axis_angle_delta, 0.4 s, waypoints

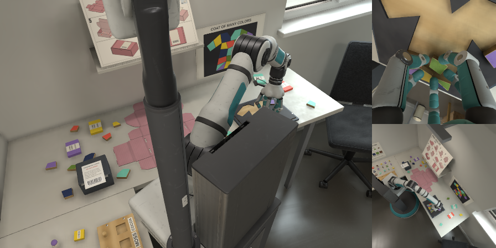R 159 -573 837, -8 26 -96, -82 -57 -9, 39, tips 0 -27 147, 26 -9 147, 16 22 147, -16 22 146, -27 -9 146. Base. Camera -299 351 1688, 55 -48 -68, -69 -72 -6

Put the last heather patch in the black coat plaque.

position: -0.7 1.7 0.1; rotation: -0.82 -0.01 -0.57 0.1; gripper: 3.9; thumb: 0.0 0.0 0.0; index: 0.0 0.0 0.0; middle: 0.0 0.0 0.0; ring: 0.0 0.0 0.0; little: 0.0 0.0 0.0
base: 0.0 0.0 0.0
